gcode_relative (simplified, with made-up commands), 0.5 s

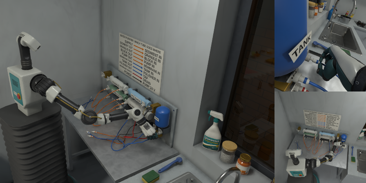R 478 -723 940, 39 -10 -92, -24 -97 0, 0, tips 16 37 107, 20 53 108, 7 45 63, -10 43 56, -22 42 51. Base. Camera -664 -1535 1970, 68 59 -44, 67 -74 5

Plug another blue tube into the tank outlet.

G91 G1 X2.9 Y1.4 Z8.3
